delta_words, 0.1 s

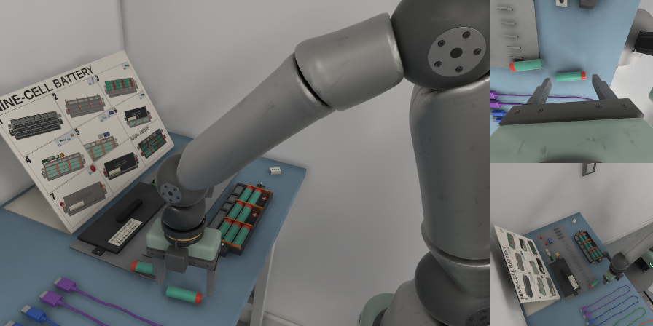R -64 536 433, 0 100 0, 98 0 -21, 81. Camera 1379, 4 54 84, 100 -8 0

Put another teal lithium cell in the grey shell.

R left 1 down 10
